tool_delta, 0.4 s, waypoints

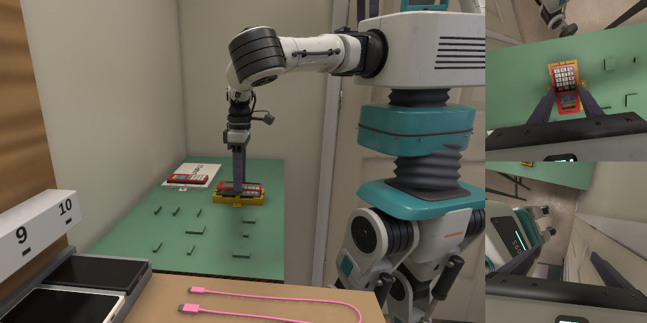R 418 -116 1115, 12 99 0, 9 -1 100, 128. L -9 335 848, 0 100 0, -15 0 -99, 58. Base. Camera 388, 0 30 95, 100 0 0

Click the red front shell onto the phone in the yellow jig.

R500500500 L499502503499500498497 B500500500
